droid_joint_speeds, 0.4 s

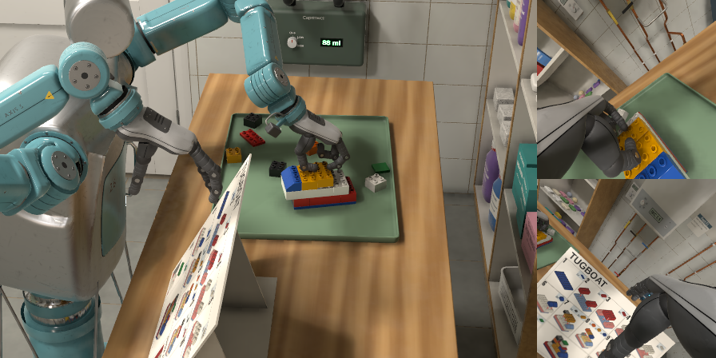R joints 52 124 5 114 123 -80 22, 369 -392 320, 0 0 -100, 100 0 0, 96, tips 15 -12 123, 21 106 124, 4 106 125. L joints 130 20 -113 107 70 -75 103, 569 70 68, 2 0 -100, -98 -21 -2, 8, tips 18 -30 107, 18 -62 108, 7 -45 65. Torso joints 171. Base. Camera 620 -1457 1036, -9 84 -54, 100 10 -1

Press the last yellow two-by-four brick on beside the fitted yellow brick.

[0.00, 0.00, 0.00, 0.00, 0.00, 0.00, 0.00, 0.00, 0.000, 0.000, 0.000, 0.000, 0.000, 0.000, 0.000, 0.000, 0.000, 0.02, 0.01, 0.02, 0.00, 0.03, -0.02, -0.02, 0.88, 0.000, 0.014, 0.003, -0.003, -0.022, 0.007, 0.000, 0.001, 0.006, 0.000, 0.000, 0.000, 0.000]
